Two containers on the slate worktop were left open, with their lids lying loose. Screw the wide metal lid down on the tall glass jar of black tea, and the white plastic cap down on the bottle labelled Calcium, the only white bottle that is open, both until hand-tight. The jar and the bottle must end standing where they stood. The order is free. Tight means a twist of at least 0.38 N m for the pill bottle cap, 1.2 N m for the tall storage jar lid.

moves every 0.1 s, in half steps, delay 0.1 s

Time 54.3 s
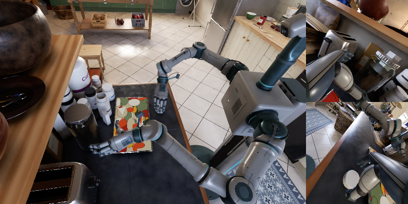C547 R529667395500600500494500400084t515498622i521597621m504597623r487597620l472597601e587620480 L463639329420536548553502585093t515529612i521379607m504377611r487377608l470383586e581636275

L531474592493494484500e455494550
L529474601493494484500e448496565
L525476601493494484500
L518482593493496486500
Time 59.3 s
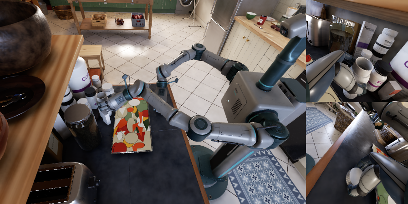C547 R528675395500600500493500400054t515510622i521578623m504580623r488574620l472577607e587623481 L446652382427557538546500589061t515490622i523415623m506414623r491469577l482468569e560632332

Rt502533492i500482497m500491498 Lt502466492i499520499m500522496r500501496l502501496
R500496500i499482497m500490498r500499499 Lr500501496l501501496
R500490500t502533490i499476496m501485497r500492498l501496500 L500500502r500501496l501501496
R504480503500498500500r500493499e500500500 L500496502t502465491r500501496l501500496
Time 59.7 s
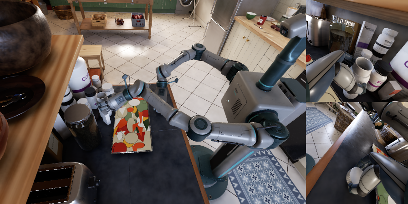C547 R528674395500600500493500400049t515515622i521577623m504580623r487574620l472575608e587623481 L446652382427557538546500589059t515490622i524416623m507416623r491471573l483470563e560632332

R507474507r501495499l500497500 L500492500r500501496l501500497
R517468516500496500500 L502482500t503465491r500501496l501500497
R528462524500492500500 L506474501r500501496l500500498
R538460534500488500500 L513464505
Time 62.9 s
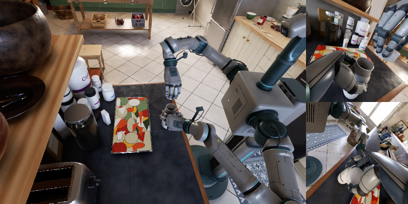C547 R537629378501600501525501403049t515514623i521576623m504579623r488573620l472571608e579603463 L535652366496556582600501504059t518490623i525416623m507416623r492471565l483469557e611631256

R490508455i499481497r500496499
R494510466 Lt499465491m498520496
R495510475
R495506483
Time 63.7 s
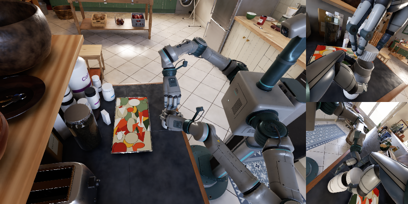C547 R536631367500600500525500403049t515514623i521576623m504579623r487573620l472571608e576603456 L535652366496556582600501504059t518490623i525416623m507416623r492471565l483469557e611631256

hold
Lt498465491
hold
hold
R496502501
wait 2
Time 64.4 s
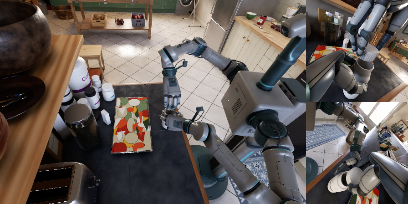C547 R535631367500600500525500403049t515514623i522576623m504579623r487573620l472571608e576603456 L535652366496556583600501504059t518490623i525416623m507416623r492471565l483469557e611631256

hold
R500502502
R504504503 Lt497465491
R505506505
R505506505
R505506505e502508511
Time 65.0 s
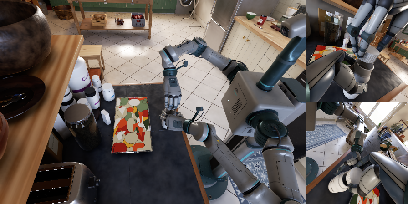C547 R537632367500600500525500403049t515514623i522576623m504579623r487573620l472571608e576603458 L535652366496556583600501504059t517490623i525416623m507416623r492471565l483469557e611631256

R507506505e502508511
R505508505e502506509
R502510502
R498512500t500528492i498481497r501497500
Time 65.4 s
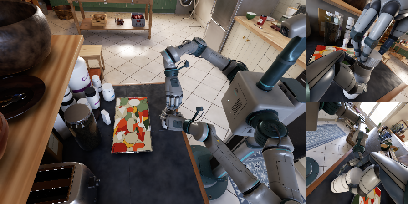C547 R538633369500600500525500403049t515514623i522576623m504579623r487573620l472571608e577605459 L535652366496556583600501504059t517490623i525416623m507416623r492471565l483469557e611631256

R496512499
R496512499
R498512500r500495499
R498512502
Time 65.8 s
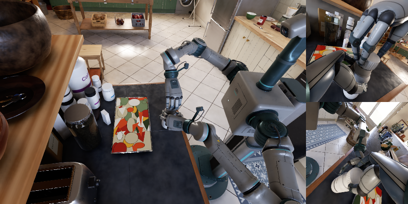C547 R538636368500600500525500403049t515514623i521577623m504579623r488573620l472571608e576605460 L535652366496556583600501504059t517490623i525416623m507416623r492471565l483469557e611631256

R498510502
R498510500
R498512500
R496512499
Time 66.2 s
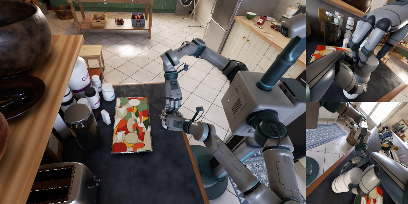C547 R538638368500600500525500403049t515514623i521577623m504579623r487573620l472571608e576606460 L535652366496556583600501504059t517490623i525416623m507416623r492471565l483469557e611631256

R496512501t500527492i500482497 Lt496466491m499520496
R498512502
R498512502
R498510500
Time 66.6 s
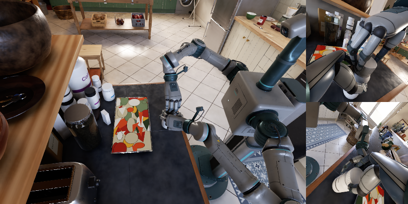C547 R538640369500600500525500403049t515514623i521576623m504579623r487573620l472571608e576607461 L535652366496556583600501505059t517490623i525416623m507416623r492471565l483469557e611631256

R496508499
hold
R498506502t501529491i499481496m500487497r501496499
hold
R496502499t501531490i499479496r501495499 L496500499500500500500
Rt502532489i499478496m501486496
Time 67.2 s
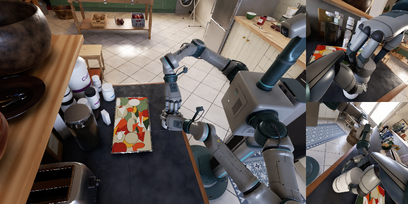C547 R538641368500600500525500403049t515514622i521577623m504579623r487573620l472571608e576607461 L535652366496556583600500504059t516490623i525416623m507416623r492471565l483469557e611631256

hold
Rm501486497 L498504500
hold
hold
R500504498500544500500
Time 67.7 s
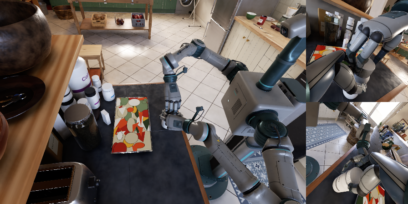C547 R538641368500600501525500403049t515515622i521577623m504580623r488573620l472571608e576607460 L535652366496556583600500504059t515490623i524416623m507415623r492471565l483469557e611631256

R499504496500588500500t501533489i499476496m500484497
R499504496498602502500e548440536
R497504495498606502500 Lt500466491
R495504495498604502500t501531490i499478496m501485497e552408486
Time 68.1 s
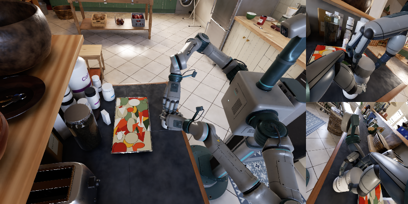C547 R538641367500600501465501406049t515515622i521577623m504580623r488573620l472571608e586594467 L535651366496556583600500504059t514490622i524416623m507415623r492471565l483469557e611630256

R497504495500600500500t500527492i499481497m501487497r501496500
R497504495500602500500t500525493i499482497e549398428
R494504497500606502500t501523493
R494506499500608502500t502522494m500487497r500494499
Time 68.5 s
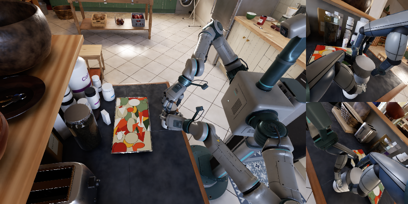C547 R537641367501600500410501457049t513515622i521577623m504580623r488575620l472571608e597573453 L535651366496556583600500504059t514490622i524416623m507415623r492471565l483469557e611630256

R494506501500608500500e549434365
R494504501500606500500t503527492i499480497m500486497
R493506503502606500500t503530490i499478496m501485496r501494499e529482363
R495506503502608500500t503533489i499477495e503508382
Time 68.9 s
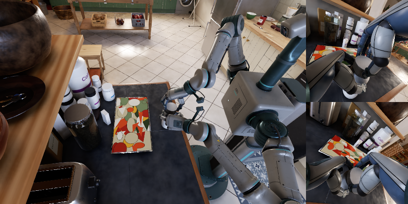C547 R535641367500600499406501533049t514514622i521577623m504580623r487574620l472571608e606563424 L535651366496556583600500504059t515490622i525416623m507415623r492471565l483469557e611630256

R497504504502602500500r501494499e481528409 Lt501466491
R498504502502568500500
hold
R502504500500506500500
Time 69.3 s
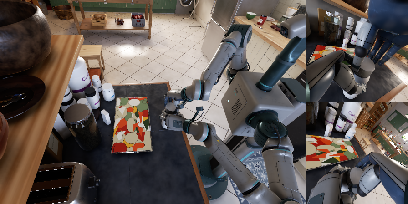C547 R535642367500600500440500580049t515515622i521577623m504580623r488574620l472571608e604567411 L535652366496556583600500504059t515490623i525416623m507415623r492471565l483469557e611631256

hold
Rt501528492i499481497m500487497r500495499
R500504498t500511498i499493499m500495499r500498500
Rt500499500i500501500m500501500r500501500l500501500 Lt502466491i497519499
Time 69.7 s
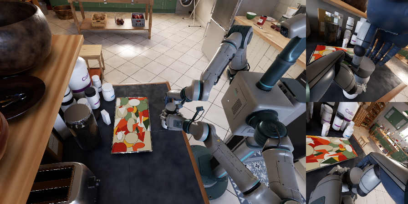C547 R535641368500600500441500581049t515514622i521577623m504580623r488573620l472571608e604567411 L535652366496556583600500504059t515490623i525416623m507415623r492471565l483469557e611631256

Rt500497500i500503500m500503500r500503500l500503500
R500504498500496498500t500495500i500504500m500504500r500505500l500506500
R502504498500462498500t500495499i500505500m500505500r500511499l500512498e491492545
R503502496500422500500t500498500i499504500r500508499
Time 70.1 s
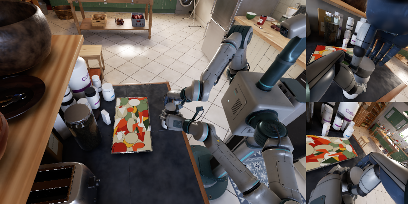C547 R535642367501600500437500577058t515510622i522582623m504584623r487578620l472576607e603566415 L535652366496556583600501504059t516490623i524416623m507415623r492471565l483469557e611631256

R504500499500402502500t499501500i499501500m500499500r500504499e480498620
R504498499500398502500t500503500i500499500m500497500r500499500
R505498497500396500500t500502500i500498500m500497500r500499500e463540635
R504500499500396500500
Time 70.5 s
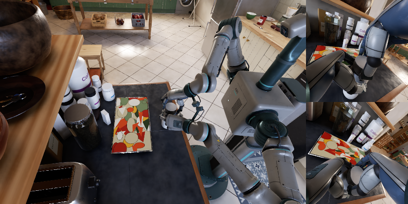C547 R536642367500600501401500516059t515511622i521584623m504585623r487584619l472585606e597569442 L535652366496556583600501504059t516490623i524416623m507415623r492471565l483469557e611630256

R504502501500398500500t500501500m500498500e460580623
R506502503498398500500
R506504501498398498500
R504504501500398498500e462600560
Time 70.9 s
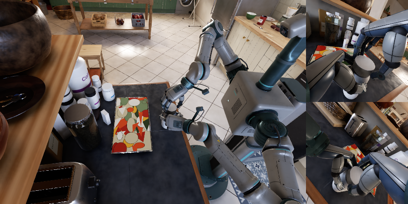C547 R537642367500600501418500443057t515512622i520583623m504584623r487584619l472585606e589587464 L535652366495556583600501505059t516490623i523416623m507415623r492471565l483469557e611630256

R501502504500400500500i501500500
R501504506500398500500e459590510
R501504506500396498500m501500499
R501504504500394498500e453560460
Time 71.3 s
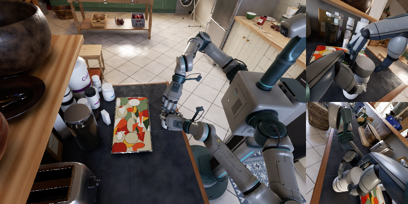C547 R538642368499600500479500402056t515512622i521583623m504583623r487581619l472585606e580605467 L535652366496556583600501505059t516490623i524416623m507415623r492471565l483469557e611631256

R499504504500394498500
R497502504502398498500e459526427
R500502502502432498500m500500501
R500502500502472500500
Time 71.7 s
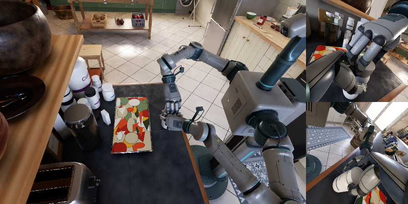C547 R538642369500600499550499414056t516512622i521583623m505583622r487584619l472584606e572612455 L535652366496556583600501505059t516490623i524416623m507415623r492471565l483469557e611631256

R500500500502494500500
Rt499501500
R498500500t498501500
Ri500496500m499496500r500496500l500497501
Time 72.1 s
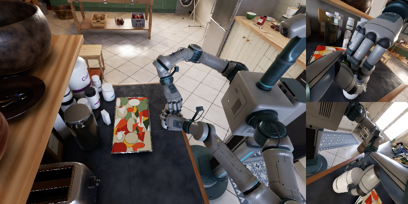C547 R538642369500600499556499417057t516511622i521583623m505583623r487584619l472585606e572612454 L535652366496556583600501505059t516490623i524416623m506415623r492471565l483469557e611631256

Rt499501500i500494500m499494500r500495500l500495501
R500500500500502500500i500494500r500495500
Ri500495500m500499500r500495500l500496501
Rt500505499i500499500m500498499r500494500l500495501
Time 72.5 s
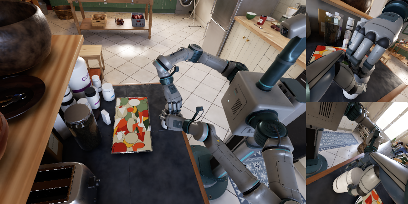C547 R538642369500600499555500416053t515511622i521577623m504580624r487578619l472580607e572612454 L534652366496556583600501505059t516490623i524416623m506415623r492471565l483469557e611631256

Rt501519497i499493500m500494499
R498502500500502500500t502531493i499485498m501489498
R500502498500530500500t502536489i499481497m501487497r500495499 Lt500466491
R501502496500568500500e523494551
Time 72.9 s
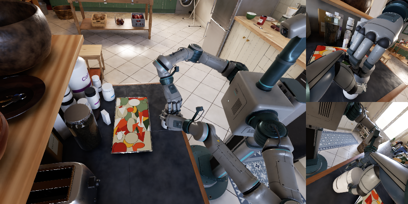C547 R538642369500600500552500415049t516514622i521576623m504580623r487575619l472575608e573611456 L534652366496556583600501504059t516490623i524416623m506415623r492471565l483469557e611631256

R501502496500588500500t502536488i499480496m500484496r501494499l500497500
R499502496498590500500i499479496
R497502495498590500500e541454541
R497502495500592502500
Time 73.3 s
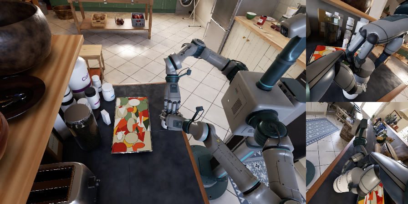C547 R538642368500600500492500400048t516515622i521576623m503580623r487575619l472572608e581604467 L535652366496556583600501504059t515490623i524416623m507415623r492471565l483469557e611631256

R496500497500590502500t501534489i499481496m501485496r500495499e539430508
R496500497498590500500t501532491m501485497
R494500497498592500500t501530491i499482497m501486497e535414466
R494502497500590500500t501530491
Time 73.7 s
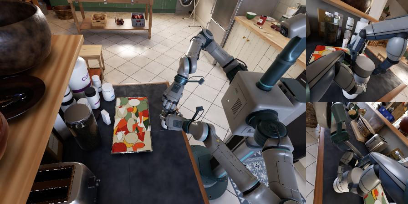C547 R538642367501600499431500427048t515515622i521576623m504580623r487575619l472572608e589588465 L535651366496556583600501504059t515490623i524416623m507415623r492471565l483469557e611631256

R494502499502580502500i500483497e529424436
R496500501502566502500
R496500501500558500500
R496500501500556500500t504529492i498484497r501495499
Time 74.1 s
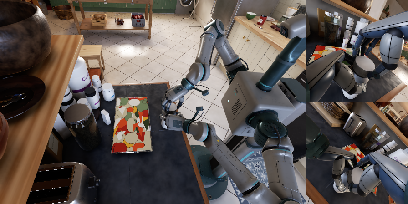C547 R537642366500600499404500474048t512515622i522575623m505580623r487577619l472572608e594574452 L535651367496556583600501504059t515489622i524416623m507415623r492471565l483469557e611631256

R496500501502544500500t507529492m499485497e514470448
R500500500500500500500t510529492i498486498 L500500500500500500500
Rt512530492r500494499 L498500500
hold
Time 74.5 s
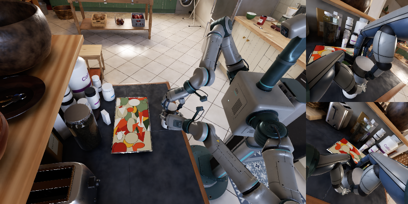C547 R537642366500600499401499488048t512514622i522574623m504580623r488577619l472572608e595572449 L535651367498556583600501502059t514489622i524416623m507415624r492471565l483469557e611631256

Lt504466491
hold
R498502498
R498502500500508500500
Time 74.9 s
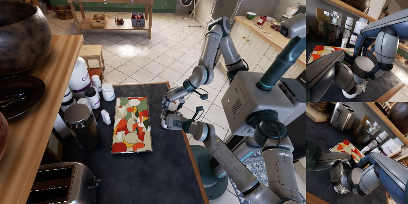C547 R537642366500600499401499487048t513514622i522574623m504580623r488576619l472572608e595572449 L535651367498556583600501502059t513489622i524416623m507415624r492471565l483469557e611631256

R500502502500516500500t508529492m500487497r500496500
R500502500500516500500
hold
Rt509527493i499488498m499487497r500495499 Lt505466491i498519498m499522495
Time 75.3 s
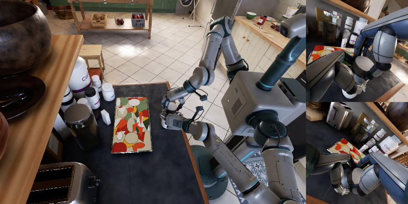C547 R536642366499600499400499495046t513515622i522573623m504580623r487577619l472572608e596571446 L535651367498556583600501502059t513489622i524416623m507415624r492471565l483469557e611631256

hold
Ri498489498
R500504500500508498500
R498504500500516498500 Lt506466491
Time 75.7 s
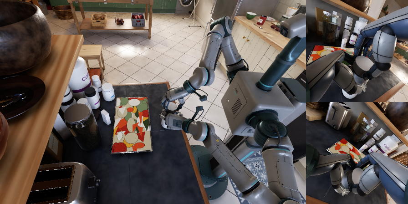C547 R536642366499600499400499495046t514515622i521573623m504579623r487576619l472572608e596570445 L535651367498556583600501502059t514489622i524416623m507415624r492471565l483469557e611631256

R500504502500516500500t508528492i499488498
R500504502500510500500t508530491i499488498m500487497 Lt506467491i497518499m498521495
Rt508531490i499487497r501494500
hold
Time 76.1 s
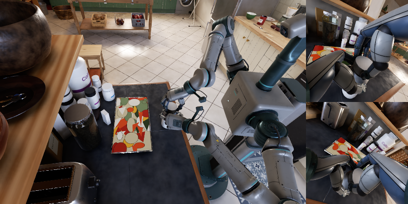C547 R536642366499600499400499502045t515516622i521572623m504579623r487577619l472572608e597569443 L535651367498556583600501502059t514489622i524416623m507415624r492471565l483469557e611631256

Rt508529492i499488498
Rt504514497i499494499m499493499r500497499 L498500498
R498502502500502500500t500499500i500500501m499500500r500500499 L500500500500498500500t507466491i498520499m499522495
R498498502t500497500i500502500m500502500r500502500l500503500 L500498500500500500500
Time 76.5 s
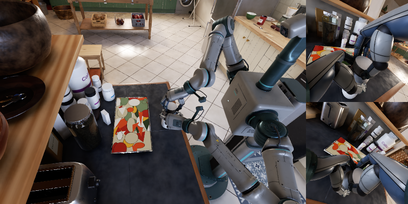C547 R536642366499600499400499501047t514515622i521573623m504580623r487578619l472572608e597569443 L535651367498556583600501502059t515489622i524416623m506415624r492471565l483469557e610631256

R498494502500502500500t501496500i500504500m500504500r500504500l500504500
R498484500500500500500t501493500i500512500m500508500r500508500l500512498
R500472498t501496500i500514500m500506500r500507500l501510498
R502464502t500499500i500512500m500500499r500502500l500509498 L500494500t500465491m500519496
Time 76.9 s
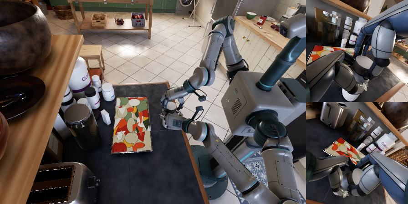C547 R536639366499600499400499501062t515508622i521583623m504587623r487586619l472583606e598569444 L535651367498556583600501502059t519490623i523416623m506416623r492471565l483469557e611631256

R500460508t500502500i500503500l500504499 L498488502500498500500
R499460524500496500500i500498500 L493478503
R500462543500494500500m500499500e513508549 L489466504500498500500
R500466561500492500500e515516568 L482456509500494500500
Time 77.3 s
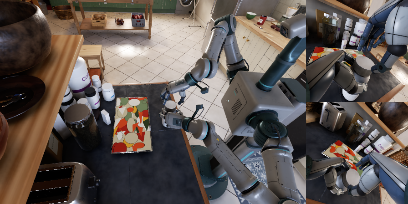C547 R536631371499600499400499499060t515510622i521585623m504585622r487585619l472587605e601569450 L534647367497556583600501503059t518490623i523416623m506416623r492471565l483469557e609630257

R501468580500490500500e521522582 L473450511500490500500t500466491m500520496
R499474589494494501500e531528590 L458454514500484500500
R498482591487504504500e540534589 L446464518500478500500
R496488593478516508500e546542589 L430478525500470500500
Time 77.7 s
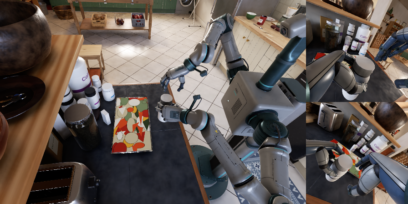C547 R535625389497600494400497496059t515510622i521584623m504585623r487585619l472587605e608575469 L525637370488556582599500514059t516490623i523416623m506415624r492471565l483469557e599631261

R496492593469526510500e554550588 L415488528500464502500
R498498593463534511500e554562586 L408494533500460502500
R498500591461538513500e549582583 L406496534500458502500
R497502589460538515500e547594574 L406496534500456502500
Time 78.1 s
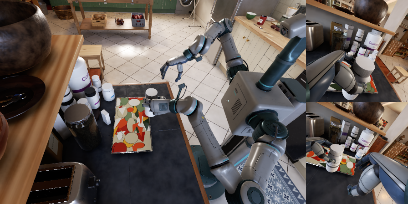C547 R534624409484594470403491521059t515510622i521584623m504585623r487585619l472587605e619589488 L504635376465556575591501541059t516489623i523416623m506415624r492471565l483469557e580633275

R497504589458540514500e546604564 L404498534500456500500t500466490
R499504589459540512500e549604552 L403496536500456500500
R499504589461540513500 L403496536500456502500
R498504581463536513500 L406496530500460502500
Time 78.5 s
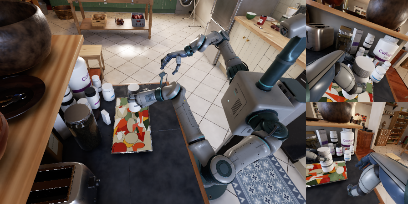C547 R532624427463579451415493552059t515510622i521584623m504585623r487585619l472587605e630611500 L483635383443556561573500568059t514489622i523416623m506415624r492471565l483469557e566632297

R499504569467532512500 L409498525500462502500e464488609
R500504551474524509500 L413502516500466502500e476494599
R499502535483516505500 L419506507500474502500
R498500518491510502500 L427508496500480502500
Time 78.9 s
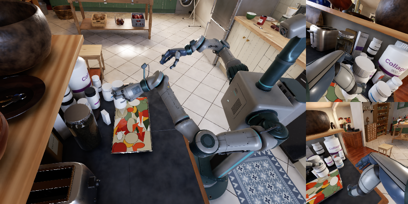C547 R532624439449565444426500568059t515510622i521584623m504585623r487585619l472587605e637625502 L464635387431556545555500584059t514489622i523416623m506415624r492471565l483469557e560629317

L437512490500484502500t503467491m500522495
L447518488500490500500
L458524486498494500500
R502500500 L464528485
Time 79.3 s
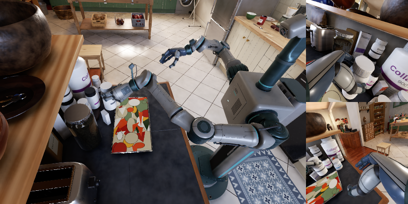C547 R531624440447564445428500569059t515510622i521584623m504585623r487585619l472587605e637625502 L452639384427556539548501588059t514489622i523416623m506415624r492471565l483469557e560627328

L470532486500498502500
L480532490
L485530491
L491524494
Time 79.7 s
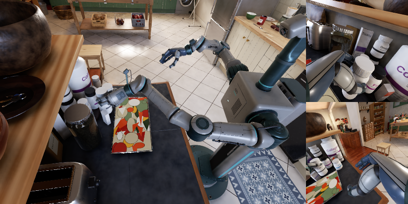C547 R531624440447564445428500569059t515510622i521584623m504585623r487585619l472587605e638625502 L447646382426556538547501588059t514489622i523416623m506415624r492471565l483469557e560629330

L494522497
L498518500e502512500
L500516500t504466491e502516500
L502514500
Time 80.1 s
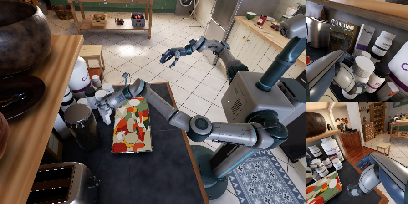C547 R532624440447564445428500569059t515510622i521584623m504585623r487585619l472587605e638625502 L446650382426556538547501588059t514489622i523416623m506415624r492471565l483469557e560631331

L500512500
L500506498
hold
hold
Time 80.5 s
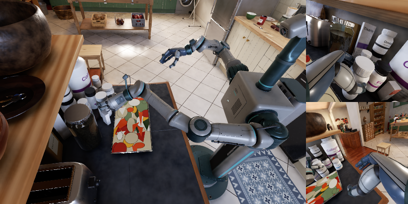C547 R532624440447564445428500569059t515510622i521584623m504585623r487585619l472587605e638625502 L446652382426556538547501588059t515489623i523416623m506415624r492471565l483469557e560632331

L500500500
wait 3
R502498498
hold
hold
Lt502467492i499518499m500520496
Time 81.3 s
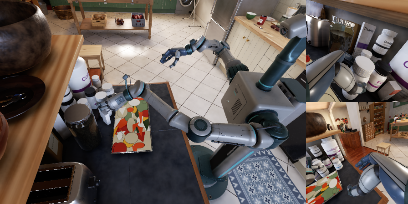C547 R532624440447564445428500569059t515510622i521584623m504585623r487585619l472587605e638625502 L446652382426556538547501588060t515490623i523416623m506415624r492471565l483469557e560632331

L500502500t501484498i499509500m500510499r500500499
Lt500501500i500499500m500499500r500500501l501500500
L500504500t500502500i500498500m500498500r499500500l499500500
Lt500504500i500496500m500496500r500500499l499500500
L500502500t500511499i500489498m500489499r500500503l500501504
Lt500510499i500489498r500499506l500500505
L502498498t500506499i500495499m500494499l500499507
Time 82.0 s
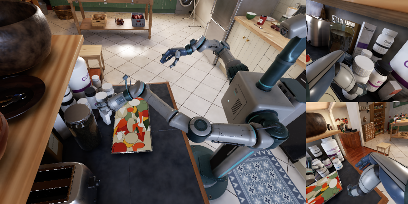C547 R532624440447564445428500569059t515510622i521584623m504585623r487585619l472587605e638625502 L446653382426556538547501588077t515499622i523407622m506406623r492471567l482470558e560632331

L507494495t500501500m500499500l500499505
L514490493r500499503l500500506
L518484489t500499500r500499503l500500505
L527476485r500499503l500499506
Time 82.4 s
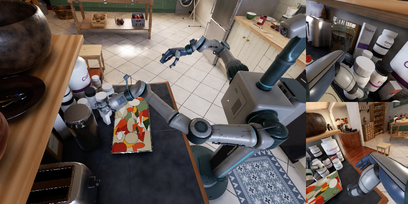C547 R532624440447564445428500569059t515510622i521584623m504585623r487585619l472587605e638625502 L448651380426556538547501588083t515502622i523405622m506403623r492470573l482469565e560632326

L539466479r499499503l500499503
L548458475r499499503l500499502
L557452470l500499502e509496434
L566452464r500500501e511498433
